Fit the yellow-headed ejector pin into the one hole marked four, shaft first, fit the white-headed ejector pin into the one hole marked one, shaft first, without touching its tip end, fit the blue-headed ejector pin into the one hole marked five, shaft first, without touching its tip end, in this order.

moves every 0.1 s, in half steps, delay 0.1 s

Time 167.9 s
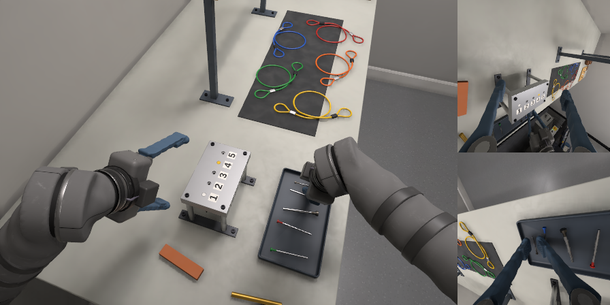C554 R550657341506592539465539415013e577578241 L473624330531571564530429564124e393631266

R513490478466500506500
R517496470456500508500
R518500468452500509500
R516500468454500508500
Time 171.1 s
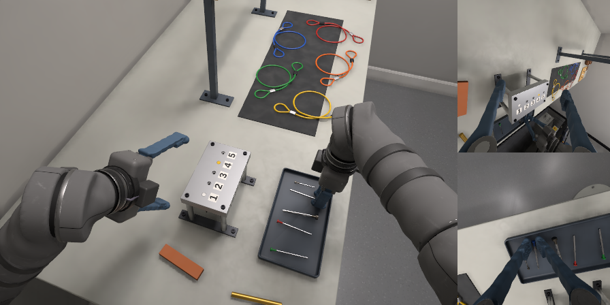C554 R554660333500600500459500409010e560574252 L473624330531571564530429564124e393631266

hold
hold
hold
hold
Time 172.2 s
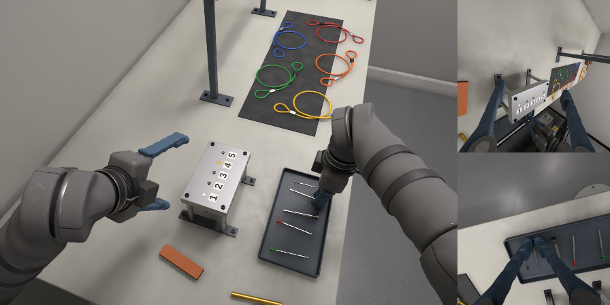C554 R554660332500600500459500409006e561574252 L473624330531571564530429564124e393631266

R501494502
R501490502
R500482500
R500480500
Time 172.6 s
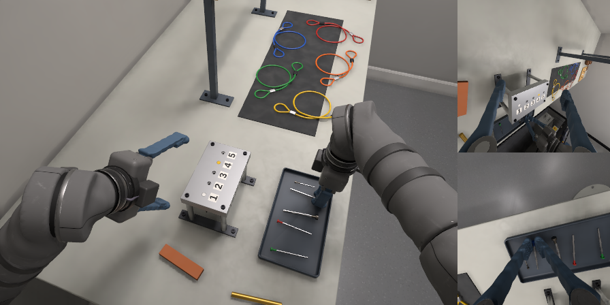C554 R554659333500600500459500409006e560573252 L473624330531571564530429564124e393631266

R500484500
hold
R500496500
hold
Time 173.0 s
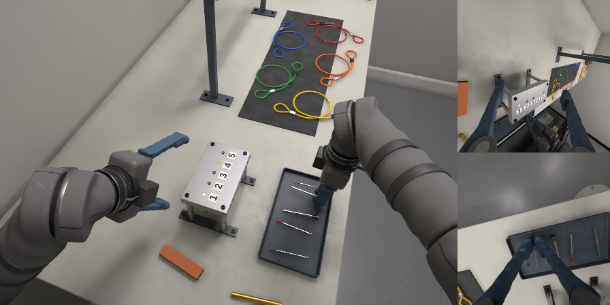C554 R554657333500600500459500409006e562572252 L473624330531571564530429564124e393631266

hold
R499492498
R499484492
R498482471499498496500
R496484444497496491500
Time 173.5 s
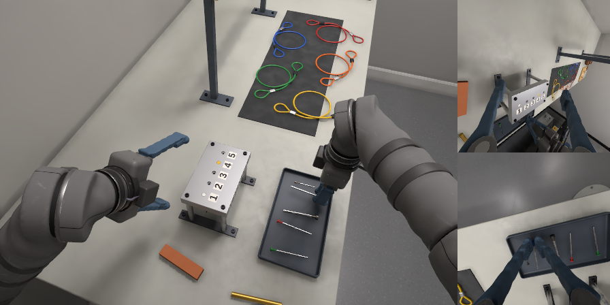C554 R554656332500600500459500409006e563571252 L473624330531571564530429564124e393631266

R492490422495494487500
R492492409494492485500
R490494404493492486500
R491496401493492486500
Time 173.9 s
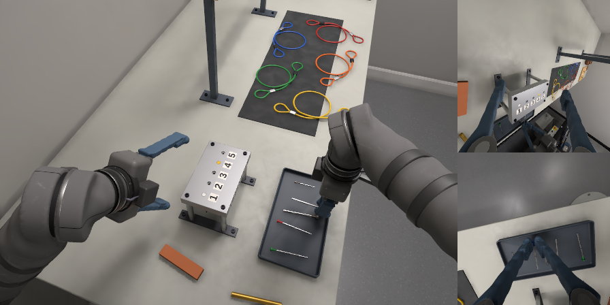C554 R553654322506600498462501408006e574568246 L473624330531571564530429564124e393631266

R489498408491492488500
R492502420493494488500
R494510443495496491500
R497518463
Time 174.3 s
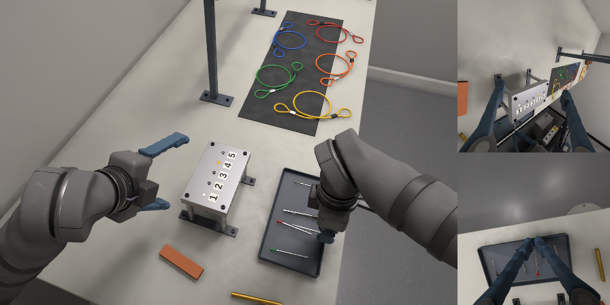C554 R552653307514599496466501406006e582564240 L473624330531571564530429564124e393631266

R500518483497498497500
R499518492497498499507
hold
hold
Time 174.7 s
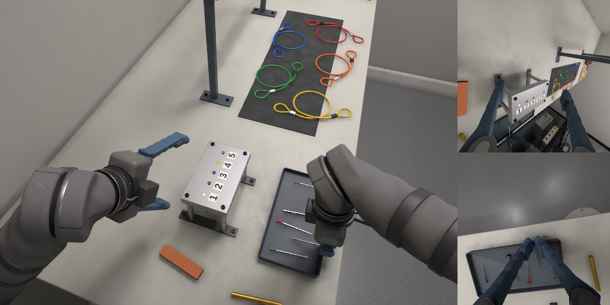C554 R551656303517598495467500406006e583565239 L473624330531571564530429564124e393631266

hold
hold
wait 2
R494502502503500508500
R489502504506502515500
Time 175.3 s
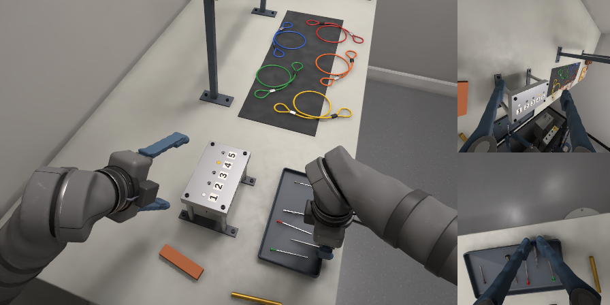C554 R551656303517598494467500405013e583566239 L473624330531571564530429564124e393631266

R481502507510502526500
R476502509513500534500
R474502510514500538500
R476504509514500538500
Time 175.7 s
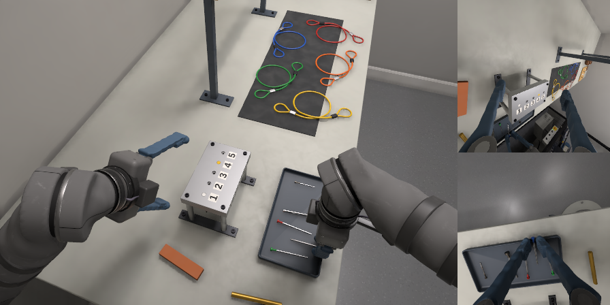C554 R549657303508600497467500406013e586569236 L473624330531571564530429564124e393631266

R481508507510500528500
R489514504507500519500
R492518503
R496524500502500506494
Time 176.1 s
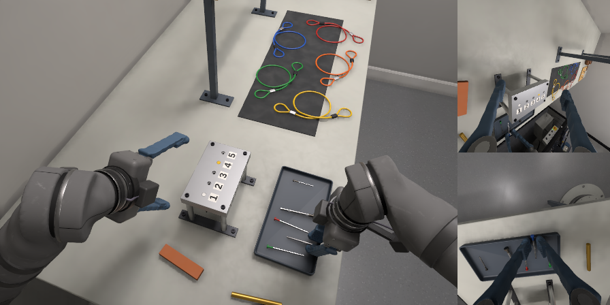C554 R546657305489599504467500406013e591573230 L473623330531571564530429564124e393631266

R496526500501500502494
R497530499501500502494
hold
hold
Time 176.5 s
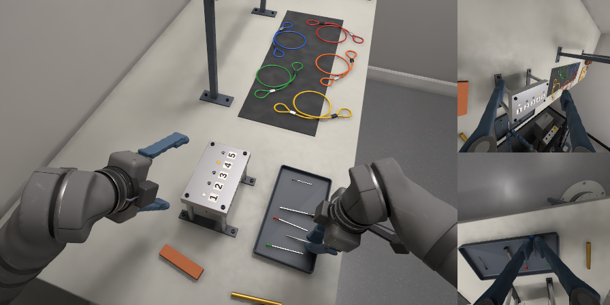C554 R545657305487599505467500406004e591574229 L473623330531571564530429564124e393631266

hold
hold
hold
R500528500
R502528512
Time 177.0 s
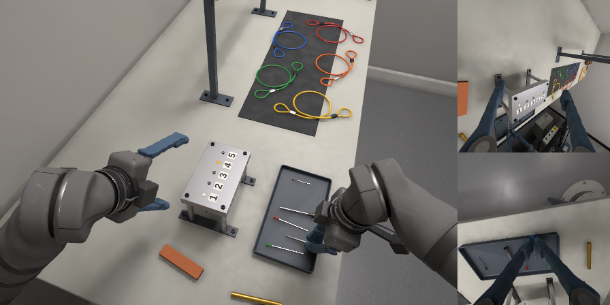C554 R545657305486599505467501406003e591574229 L473623330531571564530429564124e393631266

R505528526
R507528542
R511528552
R510528556
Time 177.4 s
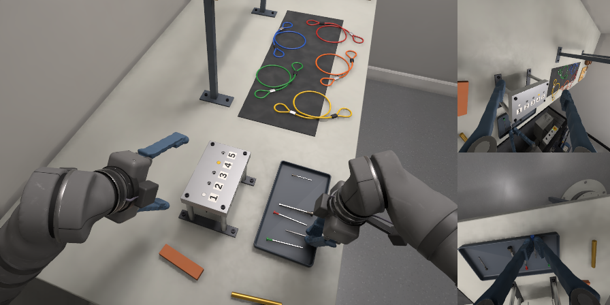C554 R546657309486599505467500406002e589574231 L473623330531571564530429564124e393631266

R511528553
R510528543
R507528531
R505526519
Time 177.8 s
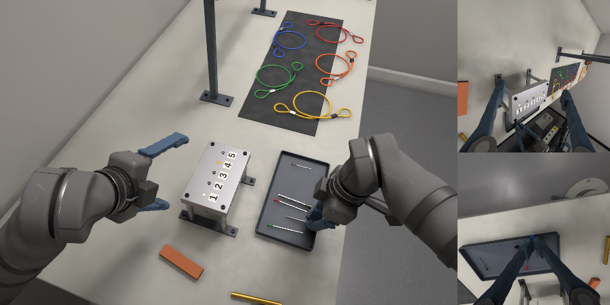C554 R547657318486599505467500406001e583574237 L473623330531571564530429564124e393631266

hold
hold
hold
hold
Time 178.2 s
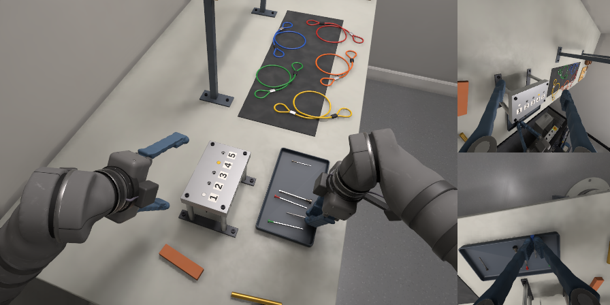C554 R547657319486599505466500406001e581574239 L473623330531571564530429564124e393631266

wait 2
R503522501
R503518501
R502510499
R502502499500500500507
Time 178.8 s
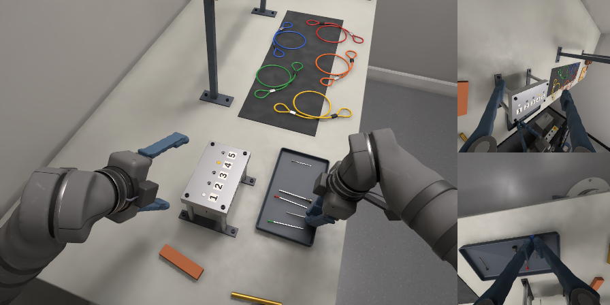C554 R547657320486599505466500406001e581574239 L473623330531571564530429564124e393631266

R500498500
R497494503500502500500
R491494505499504498500
R488494507499506498500
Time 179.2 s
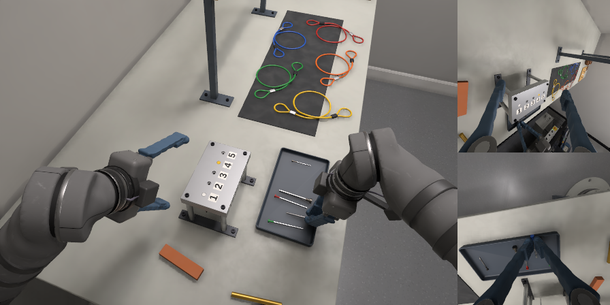C554 R547657320486599505466500406010e581574239 L473624330531571564530429564124e393631266

R488498507497508499500
R489498506
R491500505500504500500
hold
